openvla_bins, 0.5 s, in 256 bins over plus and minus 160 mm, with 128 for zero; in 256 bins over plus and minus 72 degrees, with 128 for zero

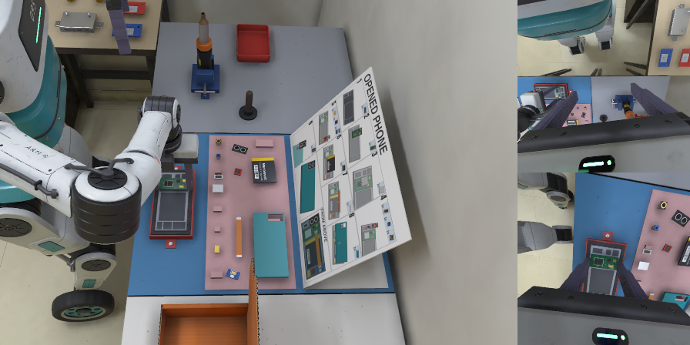R -203 26 1085, -7 54 84, 100 1 7, 65. L -298 -322 1010, -7 54 84, -17 -83 52, 128. Base. Camera 981, 7 -54 -84

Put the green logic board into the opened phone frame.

128 130 130 128 128 128 117 128 128 128 128 128 128 255 128 128 128
